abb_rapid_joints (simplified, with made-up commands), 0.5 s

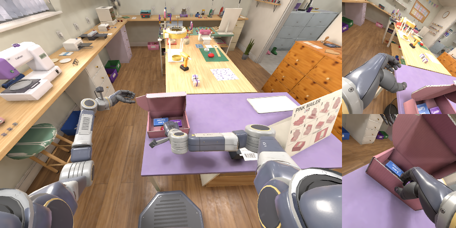R joints 28 59 -107 107 6 -76 84, 459 -7 847, 21 4 -98, 96 17 21, 0, tips 17 44 122, 23 57 125, 5 54 125, -12 53 121, -27 53 109. L joints 35 43 -29 60 80 -58 8, 667 201 948, 14 -89 -43, -99 -15 0, 50, tips 15 -14 125, 21 -79 125, 4 -79 125, -12 -79 122, -28 -81 109. Torso joints 571. Base. Head -3 49. Camera 111 -5 1428, 65 -4 -76, -6 -100 0
T_ROB_R: MoveAbsJ [28.1,58.7,-107.1,107.2,5.7,-75.6,84.0], v10, fine, tool0;
T_ROB_R: g_MoveTo 0.0;
T_ROB_R: Set_thumb [17.1,44.5,122.4];
T_ROB_R: Set_index [22.7,56.6,124.5];
T_ROB_R: Set_middle [4.6,54.4,124.7];
T_ROB_R: Set_ring [-12.0,52.7,121.4];
T_ROB_R: Set_little [-27.2,53.2,109.1];
T_ROB_L: MoveAbsJ [35.4,43.4,-29.4,59.6,80.1,-58.0,8.4], v10, fine, tool0;
T_ROB_L: g_MoveTo 49.9;
T_ROB_L: Set_thumb [15.0,-14.3,124.6];
T_ROB_L: Set_index [21.1,-79.2,125.3];
T_ROB_L: Set_middle [4.3,-79.3,125.4];
T_ROB_L: Set_ring [-12.3,-79.3,121.8];
T_ROB_L: Set_little [-27.5,-81.3,109.1];
Set_torso [570.6];
Set_base [0.0,0.0,0.0];
Set_head [-3.5,49.3];

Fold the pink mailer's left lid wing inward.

T_ROB_R: MoveAbsJ [28.0,58.3,-107.4,106.6,5.5,-75.4,84.4], v10, fine, tool0;
T_ROB_R: Set_thumb [15.3,75.1,104.8];
T_ROB_R: Set_index [19.9,38.4,116.3];
T_ROB_R: Set_middle [5.0,44.1,119.6];
T_ROB_R: Set_ring [-11.1,45.8,117.9];
T_ROB_R: Set_little [-27.2,51.6,108.6];
T_ROB_L: MoveAbsJ [34.2,37.7,-30.9,66.3,76.0,-54.6,12.0], v100, fine, tool0;
T_ROB_L: Set_thumb [15.1,-14.1,124.6];
T_ROB_L: Set_index [21.0,-78.6,125.5];
T_ROB_L: Set_middle [4.3,-79.4,125.5];
T_ROB_L: Set_ring [-12.2,-79.5,121.8];
T_ROB_L: Set_little [-27.7,-81.1,109.1];
Set_base [0.0,0.1,0.0];
